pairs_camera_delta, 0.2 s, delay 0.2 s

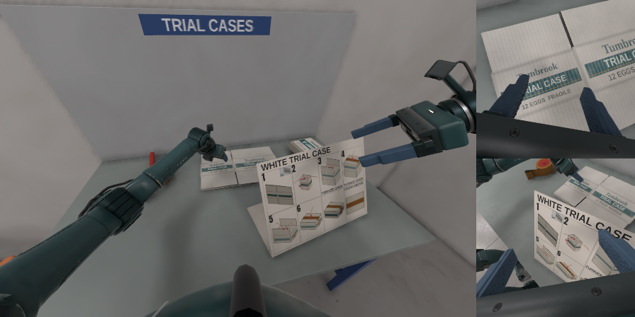R 272 -29 347, -71 32 62, 40 -55 74, 110. L -94 -5 741, 19 31 93, 94 22 -27, 70. Base. Camera 547, 0 -79 -62

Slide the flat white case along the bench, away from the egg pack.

R: position x=+0 y=+0 z=+0 | L: position x=-1 y=+53 z=+39 rotation rx=-0.2 ry=-0.1 rz=+0.1 | base forward=+0 left=+0 turn_left=+0.0
